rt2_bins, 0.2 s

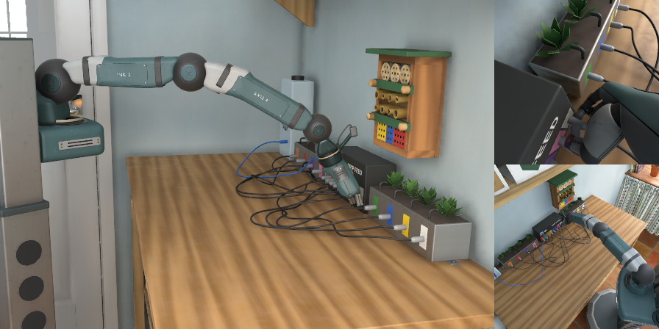R 652 -520 33, 69 17 -70, -37 -75 -55, 2, tips 17 36 106, 18 61 110, 6 45 62. Base. Camera -629 -1430 479, 67 71 -22, 73 -69 2

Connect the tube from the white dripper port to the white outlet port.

0 128 128 128 128 128 128 211 127 116 129 126 140 128 128 127 132 128 128 128
